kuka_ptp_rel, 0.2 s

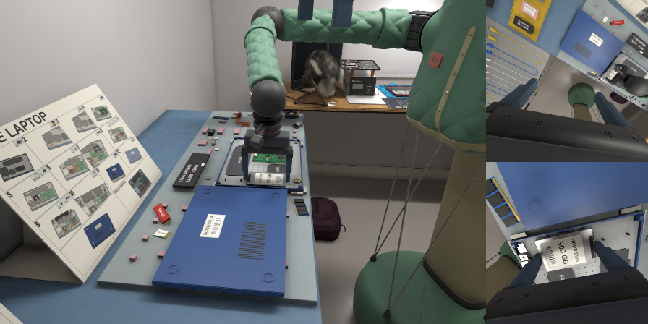R joints 95 14 -106 96 93 -75 8, 726 139 38, 0 0 -100, 95 -30 0, 99. L joints 120 61 -96 95 -74 109 -145, 740 462 446, 0 0 -100, 0 -100 0, 110. Torso joints 655. Base. Camera 921 911 467, -15 -89 -44, -98 18 -1

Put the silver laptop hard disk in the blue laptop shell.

R: GRIP(110.0)
